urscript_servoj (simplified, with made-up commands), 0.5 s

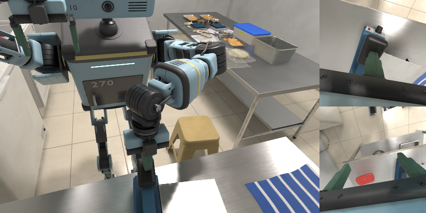R joints 159 37 -79 102 -43 115 -100, 325 -166 403, 0 0 -100, 0 100 0, 110. L joints 133 13 -101 78 101 -83 64, 570 35 145, 15 0 -99, 0 100 0, 0. Torso joints 424. Camera 891 -53 628, -73 26 -63, 30 95 5
right: servoj([2.7760, 0.6406, -1.3709, 1.7745, -0.7535, 2.0110, -1.7472])
right: rq_move(0)
left: servoj([2.3224, 0.2226, -1.7642, 1.3625, 1.7659, -1.4539, 1.1161])
left: rq_move(255)
set_torso([0.424])

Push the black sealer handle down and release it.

right: servoj([2.7705, 0.6409, -1.3736, 1.7740, -0.7577, 2.0096, -1.7509])
left: servoj([2.2867, 0.2252, -1.7904, 1.3815, 1.7421, -1.4143, 1.1305])
set_torso([0.425])
